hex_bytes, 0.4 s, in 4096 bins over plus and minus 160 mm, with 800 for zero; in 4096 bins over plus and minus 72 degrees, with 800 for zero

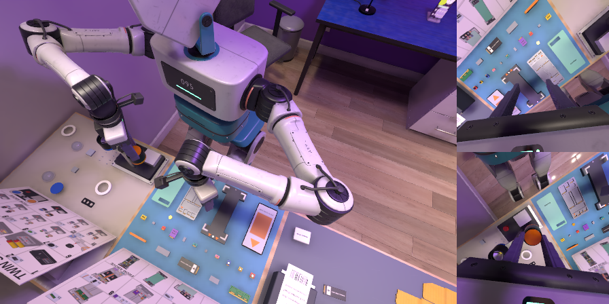R -299 636 366, 0 100 0, 40 0 -92, 44. L -69 678 226, 0 100 0, -52 0 85, 72. Base. Camera 826, 1 87 49, 100 -2 0

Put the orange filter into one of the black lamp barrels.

8017F080080080080089A800800800800800800704800800800
